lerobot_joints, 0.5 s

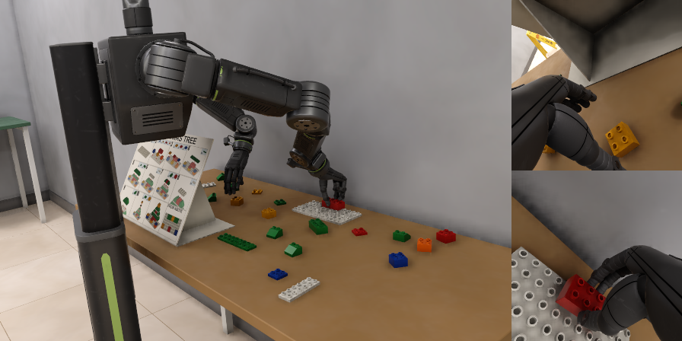R joints 72 10 -115 75 31 -49 85, 561 16 32, 4 -5 -100, 97 25 3, 26, tips 12 18 104, 20 56 105, 5 57 105, -9 36 47, -18 35 43. L joints 72 61 -110 103 112 -63 -109, 331 244 61, 0 0 -100, 73 68 0, 81, tips 13 10 103, 18 -89 104, 3 -90 105, -11 -90 102, -24 -88 86. Torso joints 768. Base. Camera -146 -1202 506, 35 90 -25, 92 -38 -8
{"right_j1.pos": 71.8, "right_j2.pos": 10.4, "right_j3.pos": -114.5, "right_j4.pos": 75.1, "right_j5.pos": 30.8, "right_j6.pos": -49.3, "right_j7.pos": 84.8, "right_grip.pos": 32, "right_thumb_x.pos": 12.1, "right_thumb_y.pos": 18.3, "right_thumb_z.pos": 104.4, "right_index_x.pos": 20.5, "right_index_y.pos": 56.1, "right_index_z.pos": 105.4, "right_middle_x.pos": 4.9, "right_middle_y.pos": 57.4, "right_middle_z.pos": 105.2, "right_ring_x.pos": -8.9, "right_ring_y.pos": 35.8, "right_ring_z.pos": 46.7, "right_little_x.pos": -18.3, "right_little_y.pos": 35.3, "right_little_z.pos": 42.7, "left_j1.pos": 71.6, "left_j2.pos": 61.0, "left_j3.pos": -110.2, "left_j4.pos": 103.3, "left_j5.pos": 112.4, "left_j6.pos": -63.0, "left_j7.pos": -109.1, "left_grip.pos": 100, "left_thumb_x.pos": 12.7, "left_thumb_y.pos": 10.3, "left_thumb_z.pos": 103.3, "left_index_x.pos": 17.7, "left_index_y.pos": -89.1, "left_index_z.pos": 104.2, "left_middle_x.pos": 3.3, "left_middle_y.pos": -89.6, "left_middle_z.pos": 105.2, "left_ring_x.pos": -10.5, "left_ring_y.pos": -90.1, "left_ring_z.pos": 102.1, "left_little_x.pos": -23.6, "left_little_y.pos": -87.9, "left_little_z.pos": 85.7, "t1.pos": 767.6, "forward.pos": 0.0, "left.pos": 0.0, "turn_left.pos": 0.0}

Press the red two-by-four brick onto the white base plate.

{"right_j1.pos": 72.4, "right_j2.pos": 10.3, "right_j3.pos": -115.4, "right_j4.pos": 76.6, "right_j5.pos": 29.5, "right_j6.pos": -50.7, "right_j7.pos": 87.1, "right_grip.pos": 14, "right_thumb_x.pos": 15.3, "right_thumb_y.pos": 44.4, "right_thumb_z.pos": 96.3, "right_index_x.pos": 17.6, "right_index_y.pos": 40.8, "right_index_z.pos": 99.8, "right_middle_x.pos": 4.6, "right_middle_y.pos": 46.1, "right_middle_z.pos": 100.6, "right_ring_x.pos": -9.1, "right_ring_y.pos": 36.0, "right_ring_z.pos": 46.4, "right_little_x.pos": -17.9, "right_little_y.pos": 35.3, "right_little_z.pos": 42.7, "left_j1.pos": 71.6, "left_j2.pos": 61.0, "left_j3.pos": -110.2, "left_j4.pos": 103.3, "left_j5.pos": 112.4, "left_j6.pos": -62.9, "left_j7.pos": -109.1, "left_grip.pos": 100, "left_thumb_x.pos": 12.7, "left_thumb_y.pos": 10.3, "left_thumb_z.pos": 103.3, "left_index_x.pos": 17.7, "left_index_y.pos": -89.1, "left_index_z.pos": 104.2, "left_middle_x.pos": 3.3, "left_middle_y.pos": -89.6, "left_middle_z.pos": 105.2, "left_ring_x.pos": -10.5, "left_ring_y.pos": -90.1, "left_ring_z.pos": 102.1, "left_little_x.pos": -23.6, "left_little_y.pos": -87.9, "left_little_z.pos": 85.7, "t1.pos": 768.0, "forward.pos": 0.1, "left.pos": 0.0, "turn_left.pos": 0.0}
